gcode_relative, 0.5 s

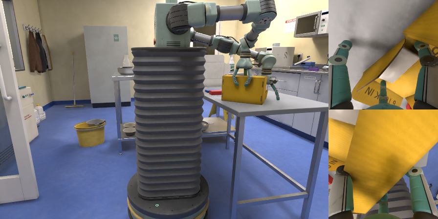R 457 -6 919, -5 -4 -100, -64 -77 7, 46, tips 0 -36 147, 23 15 147, -23 16 147. L 631 40 819, 0 0 -100, -81 -58 0, 142, tips 0 83 146, 72 -42 146, -72 -42 146. Base. Camera -108 -1169 1071, 7 97 -25, 100 -8 -1

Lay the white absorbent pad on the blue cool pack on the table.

T1 G91 G1 X0.0 Y0.0 Z0.0 A0.0 B0.0 C0.0 S42.6
T2 G91 G1 X0.0 Y0.0 Z0.0 A0.0 B0.0 C0.0 S122.9
T2 M100 (thumb) 0.0 -15.6 0.7
T2 M100 (index) -12.5 7.7 1.4
T2 M100 (middle) 12.0 7.3 0.6
